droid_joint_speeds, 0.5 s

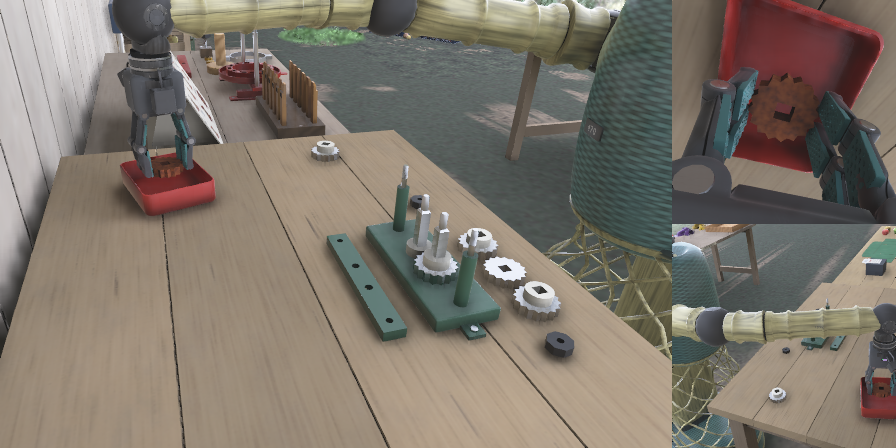R joints 98 0 81 39 -78 -90 -83, 982 91 64, 0 0 -100, -85 -53 0, 55. Torso joints 520. Base. Camera 742 909 418, -6 -86 -50, -100 4 4

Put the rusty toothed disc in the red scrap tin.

[-0.06, 0.00, -0.06, 0.02, 0.01, 0.09, 0.01, 0.60, 0.000, 0.000, 0.000, 0.000]
